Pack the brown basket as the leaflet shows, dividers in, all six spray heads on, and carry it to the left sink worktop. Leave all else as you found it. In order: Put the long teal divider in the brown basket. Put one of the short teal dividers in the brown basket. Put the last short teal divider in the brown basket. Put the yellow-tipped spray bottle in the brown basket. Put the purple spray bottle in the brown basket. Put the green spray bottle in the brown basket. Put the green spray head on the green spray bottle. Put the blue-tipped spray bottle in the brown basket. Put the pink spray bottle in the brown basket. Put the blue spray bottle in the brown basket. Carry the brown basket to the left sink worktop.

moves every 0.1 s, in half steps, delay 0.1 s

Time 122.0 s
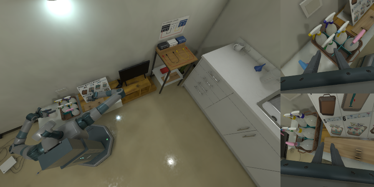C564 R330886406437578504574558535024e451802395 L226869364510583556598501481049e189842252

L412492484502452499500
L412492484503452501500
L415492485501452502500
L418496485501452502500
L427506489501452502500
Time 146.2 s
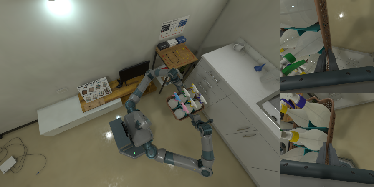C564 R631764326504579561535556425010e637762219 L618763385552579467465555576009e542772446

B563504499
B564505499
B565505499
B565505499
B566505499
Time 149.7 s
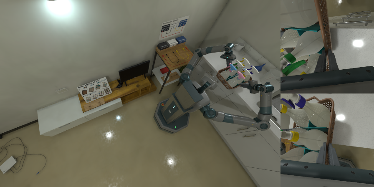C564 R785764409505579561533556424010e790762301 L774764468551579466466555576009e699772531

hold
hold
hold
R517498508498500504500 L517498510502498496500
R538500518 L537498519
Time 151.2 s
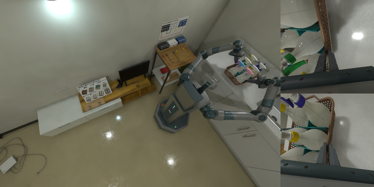C564 R820768426503581559534555424009e794764322 L808767485552579468465553577009e712770521

R523528509 L521524513
R508532502 L507528507
R501528497 L499526503
R498522497 L496520501
R497516495 L496514501
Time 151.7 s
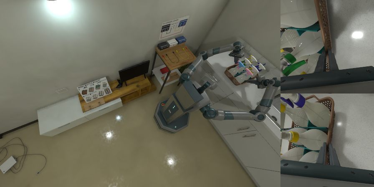C564 R823775428503581559534555424009e795768322 L811773487552579469465553577009e712774521

R497514495 L494512502
R497508495 L496506501
hold
hold
hold
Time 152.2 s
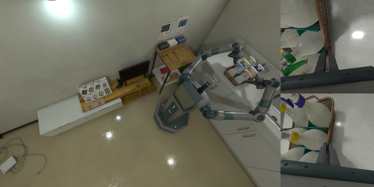C564 R823776428504580559535555424009e796769322 L811775487553579469466554577009e711776522

R498506497504500499517 L496498501495500503517
hold
hold
hold
R496494498 L496496501
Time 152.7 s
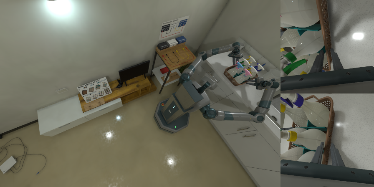C564 R823777427504579561535556425026e796771320 L811775487552579467465555576026e712776522

R497480485 L486482507
R494462470500500500503 L474464515500500500503
R489448455 L457448519
R479444444500500500513 L441446520500500500511
R462452429 L419454516
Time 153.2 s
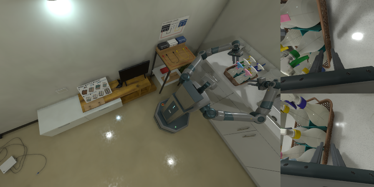C564 R822770421504579561535556425040e795767316 L805769490552579467465555576040e708772524

R443460415498500501513 L398462513500502500513
R430466403 L379470509
R422468398500500500511 L370472508500500500511
R421472396 L369474506498500501500e412494552
R423474403500500500506 L375476504498500501506e411490547
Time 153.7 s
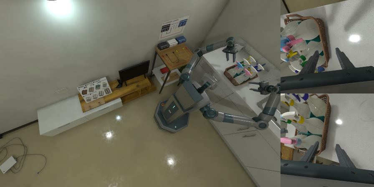C564 R809763402505579561534556425064e790766299 L782762492552579467465555576064e694772534

R434478416 L394480504
R448482436 L417484502
R470490462499498503500 L451492502499502503500
R485496481
L490498499
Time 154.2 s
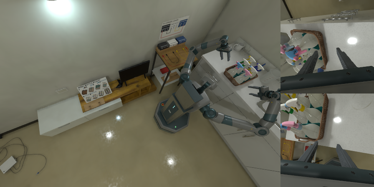C564 R799760390505579561534556425070e786766289 L766759493552579467465555576070e683771539

hold
hold
hold
hold
hold
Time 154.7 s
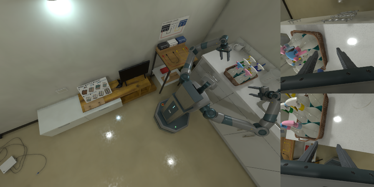C564 R799760389504579561534556425070e786766289 L766759493551579466465555576070e683771539

hold
hold
hold
hold
hold
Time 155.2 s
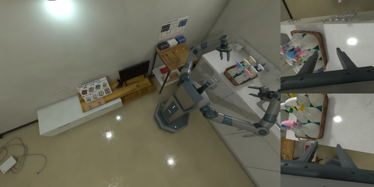C564 R799760389504579561534556425070e786766289 L766759493551579466465555576070e683771539

done
